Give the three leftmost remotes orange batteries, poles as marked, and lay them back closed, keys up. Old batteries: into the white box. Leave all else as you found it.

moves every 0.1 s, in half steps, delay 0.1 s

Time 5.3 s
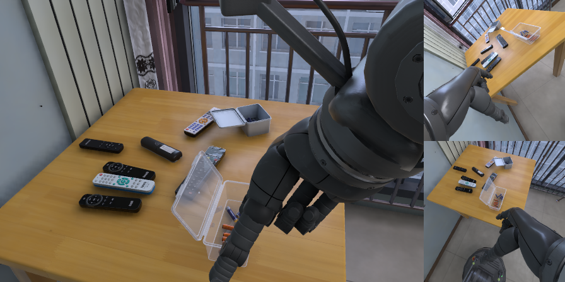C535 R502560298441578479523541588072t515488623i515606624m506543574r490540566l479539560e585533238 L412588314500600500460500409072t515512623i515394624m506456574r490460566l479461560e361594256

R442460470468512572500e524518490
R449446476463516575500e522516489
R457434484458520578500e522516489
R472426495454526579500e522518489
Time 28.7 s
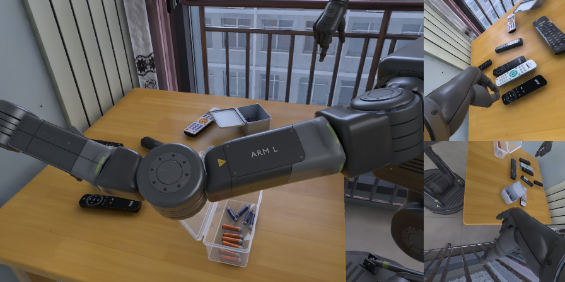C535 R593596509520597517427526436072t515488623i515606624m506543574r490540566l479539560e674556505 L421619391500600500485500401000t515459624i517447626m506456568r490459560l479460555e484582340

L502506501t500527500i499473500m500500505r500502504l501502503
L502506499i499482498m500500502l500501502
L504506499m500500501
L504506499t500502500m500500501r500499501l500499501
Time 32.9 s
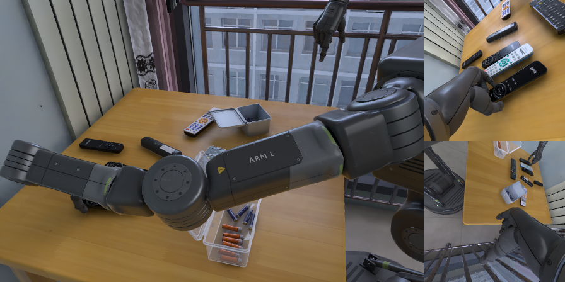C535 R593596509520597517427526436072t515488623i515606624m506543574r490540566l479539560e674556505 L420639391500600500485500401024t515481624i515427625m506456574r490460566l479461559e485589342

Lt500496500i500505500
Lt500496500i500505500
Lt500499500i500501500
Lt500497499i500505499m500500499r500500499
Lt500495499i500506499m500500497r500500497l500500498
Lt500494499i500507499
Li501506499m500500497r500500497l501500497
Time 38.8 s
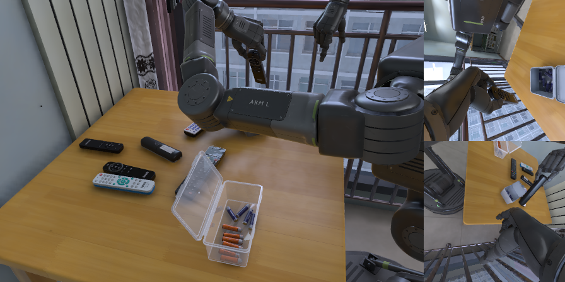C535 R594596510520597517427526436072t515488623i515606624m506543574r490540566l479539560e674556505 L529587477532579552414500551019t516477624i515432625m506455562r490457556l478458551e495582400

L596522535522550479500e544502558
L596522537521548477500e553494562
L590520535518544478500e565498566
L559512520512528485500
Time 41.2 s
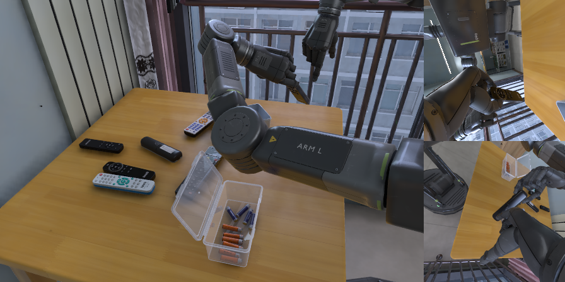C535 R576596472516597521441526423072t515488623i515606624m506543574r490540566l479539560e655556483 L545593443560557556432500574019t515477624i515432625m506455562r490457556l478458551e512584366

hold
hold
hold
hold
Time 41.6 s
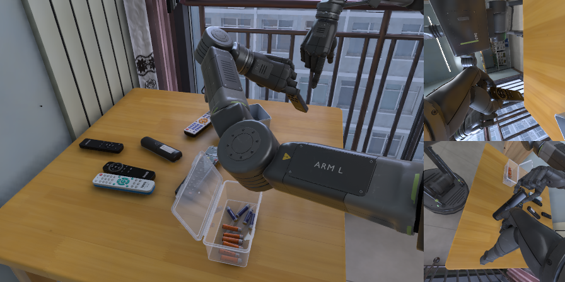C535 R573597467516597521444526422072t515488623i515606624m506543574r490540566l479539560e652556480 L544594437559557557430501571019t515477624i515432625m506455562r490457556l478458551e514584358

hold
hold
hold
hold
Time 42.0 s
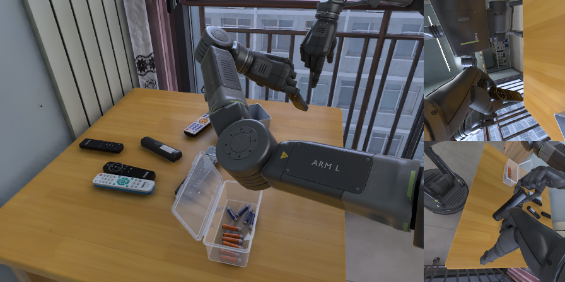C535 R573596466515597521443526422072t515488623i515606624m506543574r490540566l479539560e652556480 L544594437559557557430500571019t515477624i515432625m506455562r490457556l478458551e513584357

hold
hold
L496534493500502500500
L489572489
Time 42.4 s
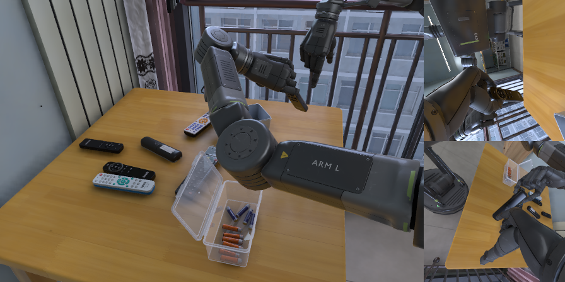C535 R573596466515597521443526422072t515488623i515606624m506543574r490540566l479539560e652556480 L544594437559557557430500571019t515477624i515432625m506455562r490457556l478458551e514584357

L485582486497502503500
L484562483494500507500
L474542472488500515500
L464534459482500522500e484484483
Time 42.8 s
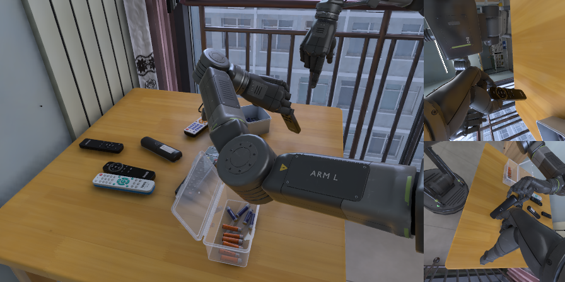C535 R573596466515597521444526422072t515488623i515606624m506543574r490540566l479539560e652556480 L541608435558560555431500572019t515477624i515432625m506455562r490457556l478458551e514591355

L458534455479500523500e479470480
L460544458480500519500e482478483
L463554463488500513500e488500482
L466560466e491520479
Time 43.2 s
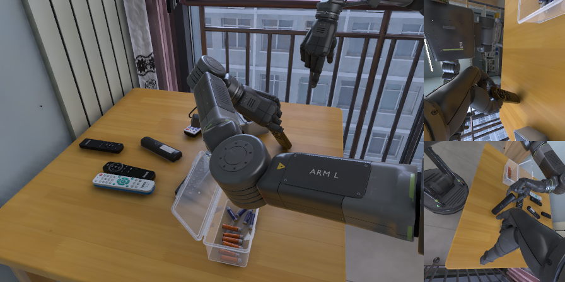C535 R573596466515597521443526422072t515488623i515606624m506543574r490540566l479539560e652556480 L533617427548574546431500572019t515477624i515432625m506455562r490457556l478458551e510587351

L474562472e497528482
L483562479e501528490
L491552487
L494544490
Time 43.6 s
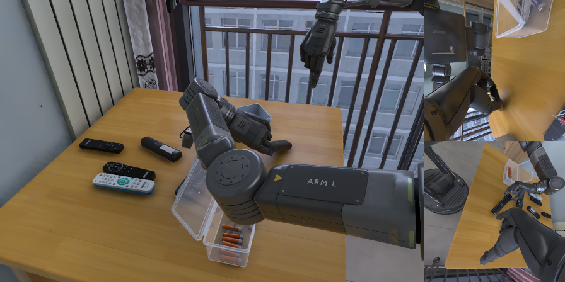C535 R573596466515597521444526422072t515488623i515606624m506543574r490540566l479539560e653556480 L527632421547576545431500572019t515477624i515432625m506455562r490457556l478458551e509593346

L498536493
L499530496
L501518498
hold
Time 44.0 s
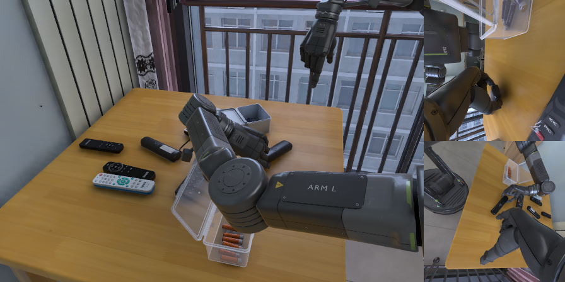C535 R573596466515597521443526422072t515488623i515606624m506543574r490540566l479539560e653556480 L526639420546576545431500572019t515477624i515432625m506455562r490457556l478458551e510596346

hold
hold
R484516483500526506500t500505501i500495501 Lt500491498i501509498
R467534468499554512500t500511502i500490502 Lt499500500i500501500
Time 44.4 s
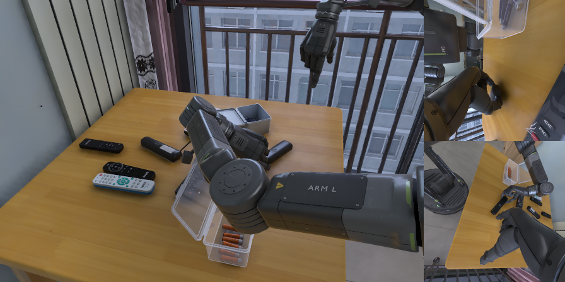C535 R573596466515597521442526422071t515488623i515605624m506543574r490540566l479539560e653556480 L526640420546576545431500572019t515477624i515432625m506455562r490457556l478458551e510596346

R462544458500568515500t500511501i500488501 Lt500501500i500499500
R462544458502568515500t500511499i500487495 Lt500501500i500498500
R460544456504568516500t500510494i500489491e494498500 Lt500501500i500498500
R460544458506568514500t500511488i500489484 Lt500502500i500498500
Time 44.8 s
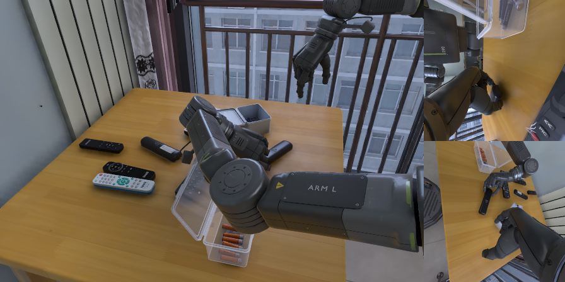C535 R565606458514598514412519457048t515502624i515588623m506543574r490540566l479539560e654558480 L526639420546577545431500572022t514479624i515429625m506455562r490457556l478458551e510596346

R460544458509568513500t500511484i499496492 L507498504t500505500i500494500m500501504r500502503l501502502
R460544458509570513500t500505491i500496493 L512498509t501496500i501503500m500502512r500503510l501503509
R460542456509568513500t499501497i500499500 L511498507t501494500i501506500
R460544456511570511500t500506500i501493498m500500499r500500498l500500498 Li500506500
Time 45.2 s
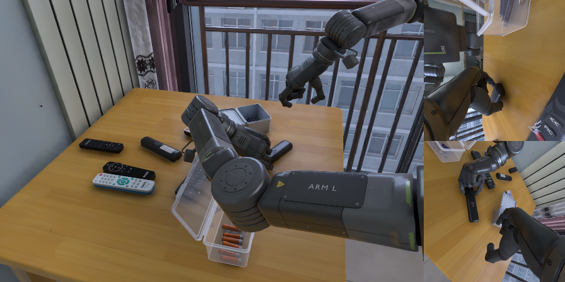C535 R557615450512598513401512504032t516514610i515579610m506543574r490540566l479539560e646556480 L528639422546577545431500572022t515480624i515428626m507457570r490460563l479461557e511596347

R460542458514570510500t500501497i500499497m501500500r500500499l500500499e376498485 Lt500499500i500501500l500500501
R460542458514568508500t501506499i501495498m500500499e361502470 L501498498t501484497i502516496m500499499r500500499l500500499
R463538463512562508500t501514496i502487495m500500497r500500498l500501498 Lt503469490i505531489m500500497r500500497l501500497
R469536469511552505500t500499499i500502500m500500501r500500501l500500501 Lt505459483i507540481m500500497
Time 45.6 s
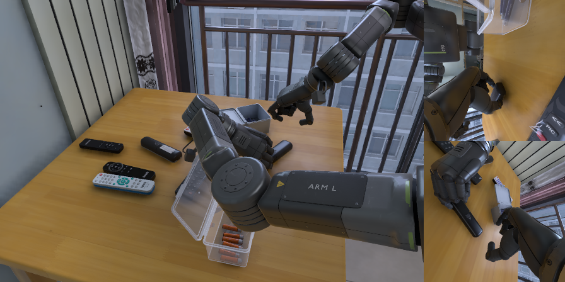C535 R549625442513598516413504550025t516518608i516575608m506544573r490540565l479539559e622556477 L528639422546577545431500572018t515477624i516431626m507456573r490460565l479461559e511596348

R478530475510540503500t500494499i499507500 Lm500500497r500500497l501500497
R484526481508530500500m500500502 Li503540480m500500497r500500497
R491522489504518501500 L502502499t507460483m500500497r500500497l500500497
R497518495502508501500 L502506499m500500497r500500497
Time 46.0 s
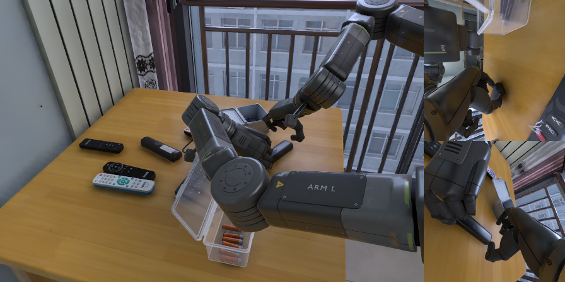C535 R544631438516597518429499571029t516516607i516578607m506543574r490540566l479539560e604561470 L528639422546576545431500572016t514475624i515431625m507457569r490460561l479461556e511596348

R501516498 L502510499t506464485i507536484m500500497r500500497l500499498
R501514498 L502512499t507460482i508540481m500500497r500499497l500499498
R500508500 L502512499m500500497
Ll500499498
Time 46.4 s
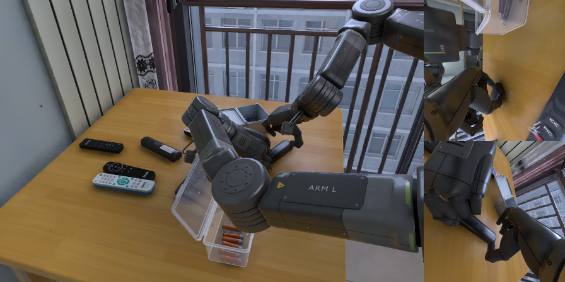C535 R544635437516597518431498572030t516516607i516578607m506543574r490540566l479539560e601564469 L528640422547576545431499572016t513475624i514431625m507457565r491459558l479460552e511597348

Li508540481m500499498r499499499
hold
hold
Lm500499499r500499499l500499500
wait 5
R501496498
hold
hold
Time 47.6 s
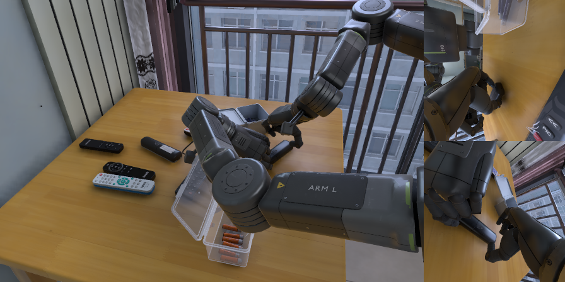C535 R544635437516597518431498572030t516516607i516578607m506543574r490540566l479539560e601564469 L528640422547576545431500572017t513475624i514431625m507455562r490458556l478458551e511597348

hold
R495512495e491502495
R490526491500498500500e484510491
R487534488500496500500
R489530489500496500500
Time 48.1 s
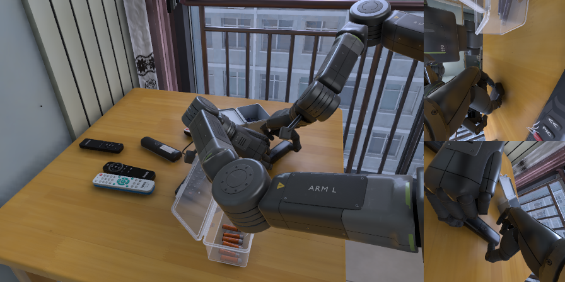C535 R542638436516597518430498571030t516516607i516578607m506543574r490540566l479539560e600564468 L528640422547576545431500572017t513475624i514431625m507455562r490458556l478458551e511597348

R494524492
R499516498
R502514501
R502512501
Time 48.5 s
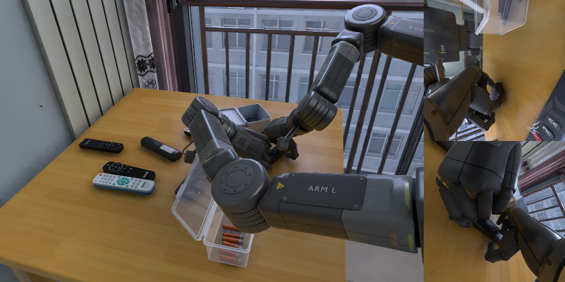C535 R541643435516597519429498570030t516516607i516578607m506543574r490540566l479539560e597568466 L528640422547576545431499572017t513475624i514431625m507455562r490458556l478458551e511597348

hold
R500502500
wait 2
R497498495
R494494492m500500501
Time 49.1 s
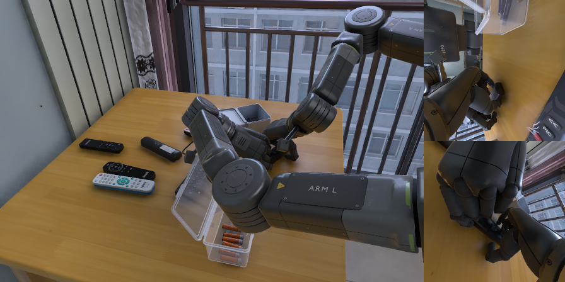C535 R541644435516597518429498570030t515516607i516578607m506543574r490540566l479539560e597569466 L528640422547576545431499572017t513475624i514431625m507455562r490458556l478458551e511597348

R491490489
R491486489 Lt509460483i508539482r500499499
R494490492
hold
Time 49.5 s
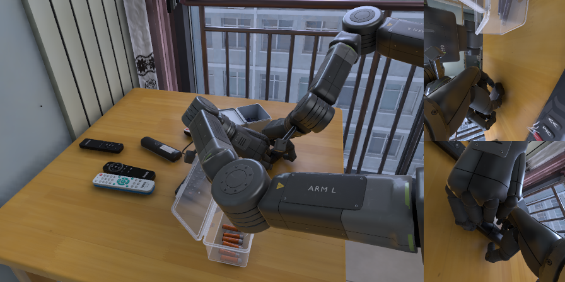C535 R539642433516597519429498570030t516515607i516578607m506543575r490540566l479539560e596569465 L528640422547576545431499572017t513475624i514431625m507455562r490457556l478458551e511597348

hold
Rt500502499i500497500
Rt501505499i501495500
hold
Rt501505500i501495500
Ri500495500
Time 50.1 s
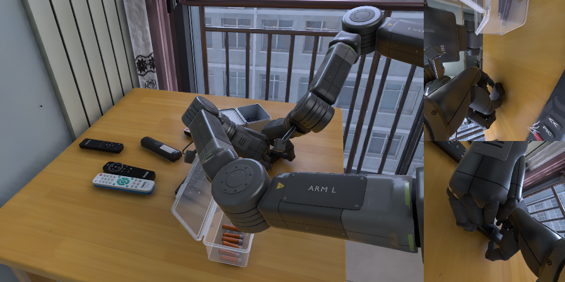C535 R539642433516597519429498570024t517520606i517574608m506543575r490540566l479539560e595569465 L528640422547576545431499572017t514475624i514431625m507455562r490457556l478458551e511597348

Ri500495500
Rt500502500i500495500
Rt499498500i500499500m500500499
Rt500501499i501497498m500500498r500500498l500500498
Rm500500497r500500497l501500497
Rt501504499i501495498m500500497
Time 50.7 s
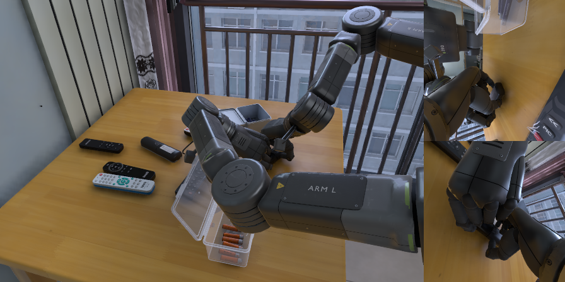C535 R539642433516597519429498570020t516521606i517569608m506543574r490540566l479539559e595569465 L528640422547576545431499572017t514475624i514431625m507455562r490457556l478458551e511597348

Rt500504499m500500497r500500497l501501498
Rt500504499i501493498m500500497r500500497l500501498
Rt500505499m500500497r500500497l500500498
Ri501492497m500500497r500500497l500500498
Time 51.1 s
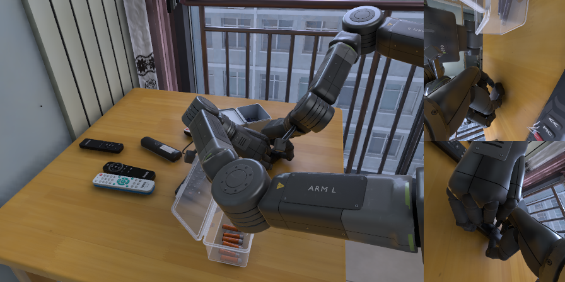C535 R539642433516597518429498570019t517522606i517570608m506544570r490540562l479540556e595569465 L528640422547576545431499572017t514475624i514431625m507455562r490457556l478458551e511597348

Rt500506498i501491497m500500497l500501498
R502496499 L502512499
R502492499t500507498m500500497r500501498l500501498 L502516499
R502486501 L502518499
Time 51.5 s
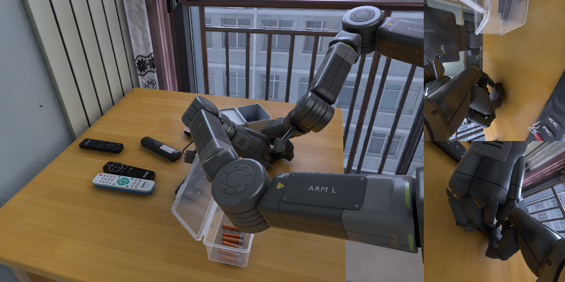C535 R539642433516597518429498570019t517522607i517570608m506544566r490540559l479541553e595569465 L528640422547576545431499572017t513475624i514431625m507455562r490457556l478458551e511597348

R500482500 L502518499t507460483i508540481
R500480500t500507497m500501498r499501499l500501499
R500480500t500509497i502490496r499501499l500501499e502484501 L502518499498500501500
R502486501t500506497i502492497m500501499e502486501
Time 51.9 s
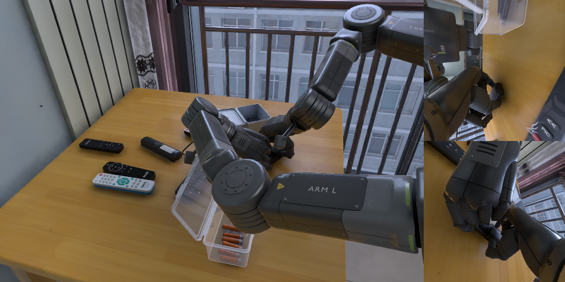C535 R539639433516597519429498570019t517522607i517569608m506544563r490541557l478542552e596566465 L527640422547576545431500572017t512475624i514431625m507455562r490457556l478458551e511597348

R500488500t500505498i501493498r500501499
R500486500t499504498i500494498m500500501r500501500
R500486500m500500502l501499501
R502488501r500500501
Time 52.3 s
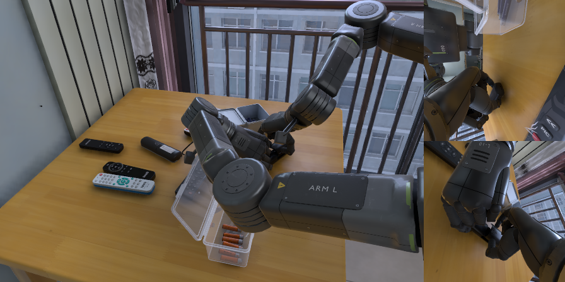C535 R539637433516597519429498570020t517522607i517569609m506545563r490542556l478542551e596565465 L527640422547576545431500572017t512475624i514431625m507455562r490457556l478458551e511597348

Rt500504498
hold
hold
R519498520 L504512499
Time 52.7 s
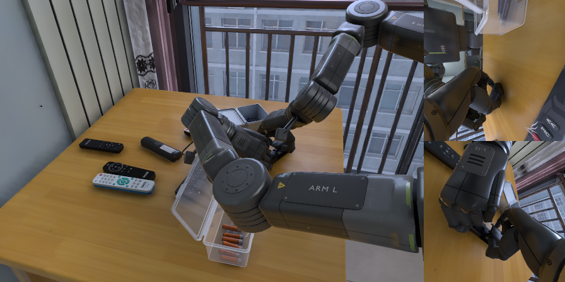C535 R539635433516597519429498570020t517522607i517569609m506545565r490542557l479541552e596564465 L527640422547576545431500572017t512475624i514431625m507455562r490457556l478458551e511597348

R541500540 L504508499
R552500552e564492538
R553500550e563492534
R548504544e559496529
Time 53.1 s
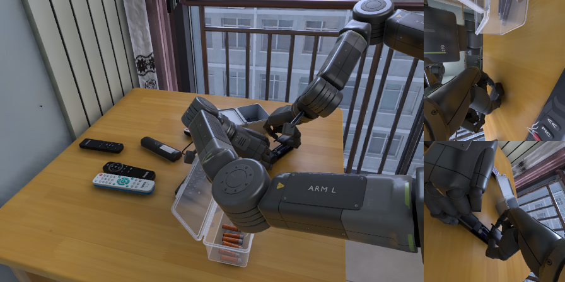C535 R545636440516597518429498570020t517522607i517569609m506545565r490542557l479541552e604564470 L527640422547576545431500572017t512475624i514431625m507455562r490457556l478458551e511597348

R543514539
R531524529
R520532518
R510532509
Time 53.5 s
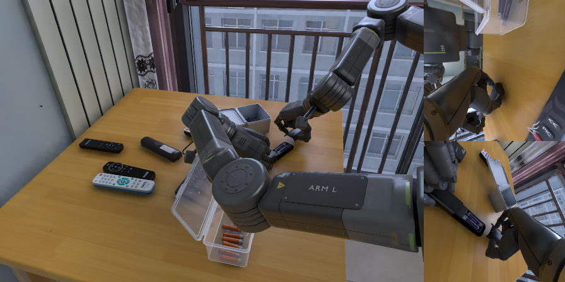C535 R554639448516597518429498570020t517522607i517569609m506545565r490542557l479541552e615564476 L528640422547576545431500572017t512475624i514431625m507455562r490457556l478458551e511597348

R503524503
R500514500
Rt499503499i501495498
R501500498t500501500i500498500
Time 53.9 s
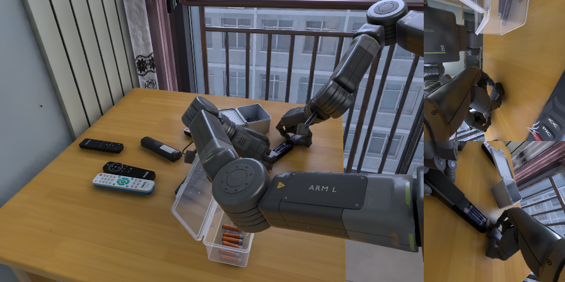C535 R555644449516597519429498570020t517522607i517569608m506545565r490542557l479541552e616568476 L528640422547576545431500572017t512475624i514431625m507455562r490457556l478458551e511597348

Rt500499500i500501500
Rt500498500i500502500
Rt500497500i500503500
Rt500497500i500503500
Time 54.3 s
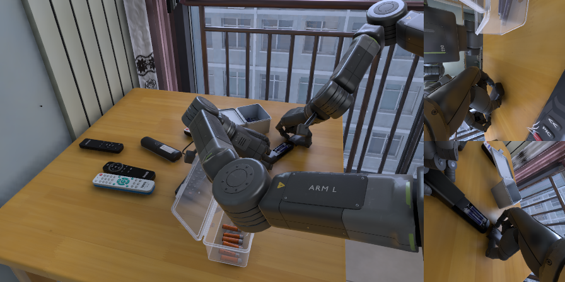C535 R555644449516597519429498570021t517521607i517570608m506545565r490542557l479541552e616568476 L528640422547576545431500572017t512475624i514431625m507455562r490457556l478458551e511597348

Rt499495500i499508500m500500502r500499501l500500501
Rt499494501i499509500m500499505r500500503l500499502
Rt499495500i499508499m500500506r500499504l501497503 Lt507460483
Rt499496500m500500506l501497503
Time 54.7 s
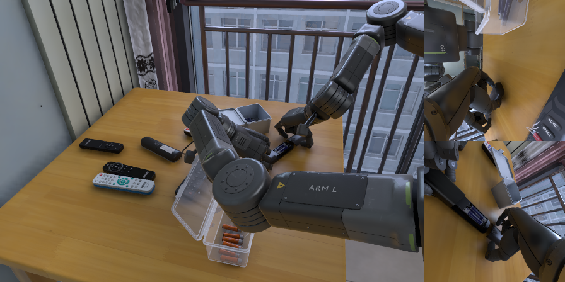C535 R555644449516597519429498570030t516516607i516578608m506544568r490542559l478540554e616568476 L528640422547576545431500572017t512475624i514431625m507455562r490457556l478458551e511597348

Ri500499500m500500504l501498503
Ri500497500m500499503r500500502l500500502
Rr500500502
Rt500499500r500500502l500500501
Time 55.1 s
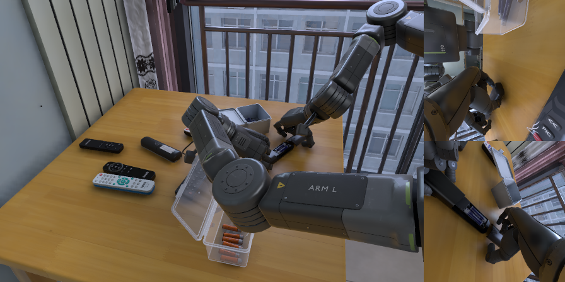C535 R555644449516597518429498570033t515514607i516579607m506544573r490541562l479538557e616568476 L528640422547576545431500572017t512475624i514431625m507455562r490457556l478458551e511597348

Rt501500499r500500502l500500501
Rr500500502
R501488498500498500500l500501501
R499466498500496500500t501500499
R495448495496484499500t500494508i499506508l500501501e523464506
